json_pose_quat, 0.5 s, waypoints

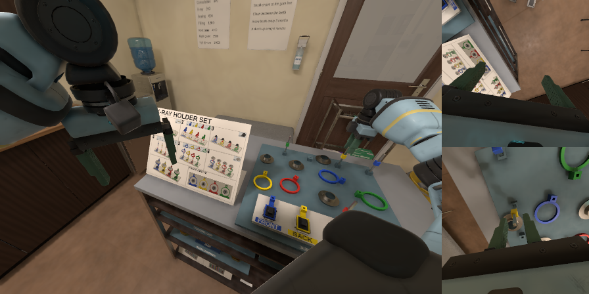R 380 -758 983, 0 1 -100, -64 77 1, 30. L 432 5 1161, 0 0 -100, 0 100 0, 110. Base. Camera 178 -40 1358, 72 -37 -59, -45 -89 0
{"right": {"position": [0.380, -0.758, 0.983], "rotation": [0.004, -0.342, 0.940, 0.005], "gripper": 0.030}, "left": {"position": [0.432, 0.005, 1.161], "rotation": [0.001, 0.000, 1.000, -0.001], "gripper": 0.110}, "base": [0.000, 0.000, 0.000]}

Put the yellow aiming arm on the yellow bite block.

{"right": {"position": [0.383, -0.759, 0.940], "rotation": [0.001, -0.344, 0.939, 0.003]}}
